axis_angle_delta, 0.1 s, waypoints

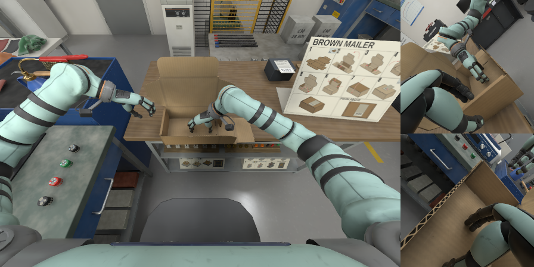R 449 -2 874, 1 1 -100, 6 100 1, 64, tips 14 0 105, 18 78 105, 4 75 105. L 451 203 976, 3 -21 -98, -15 96 -21, 31, tips 12 -19 104, 18 -59 106, 3 -66 108. Base. Head 0 50. Camera 131 0 1354, 53 0 -85, 0 -100 0

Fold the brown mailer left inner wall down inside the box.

right position: 0.1 -0.1 -0.8; rotation: -0.21 -0.28 -0.94 0.3; gripper: 6.3; thumb: -0.3 0.5 0.1; index: 0.0 0.0 0.0; middle: -0.2 0.7 0.1
left position: 1.5 3.2 0.9; rotation: -0.98 -0.12 -0.13 13.4; gripper: 2.8; thumb: 0.0 0.1 0.1; index: 0.0 0.0 0.0; middle: 0.0 0.7 -0.2
base: 0.0 0.1 0.0
head: 0.1 -0.2
